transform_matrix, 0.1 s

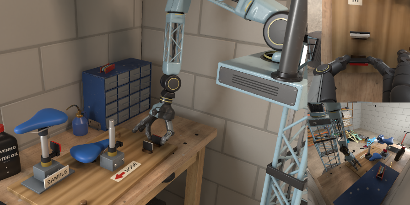R 521 186 56, -3 30 -95, 96 26 5, 46, tips 0 -36 175, 30 113 167, 0 33 177, -30 113 166. Camera -490 1113 801, 69 -62 -38, -66 -75 3
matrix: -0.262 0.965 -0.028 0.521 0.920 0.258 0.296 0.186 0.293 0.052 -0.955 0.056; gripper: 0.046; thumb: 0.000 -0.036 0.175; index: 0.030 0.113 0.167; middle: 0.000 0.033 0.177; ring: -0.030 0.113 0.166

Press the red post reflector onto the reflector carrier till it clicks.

matrix: -0.262 0.965 -0.028 0.521 0.920 0.258 0.296 0.186 0.293 0.052 -0.955 0.069; gripper: 0.031; thumb: 0.000 -0.016 0.170; index: 0.030 0.105 0.172; middle: 0.000 0.005 0.168; ring: -0.030 0.105 0.171
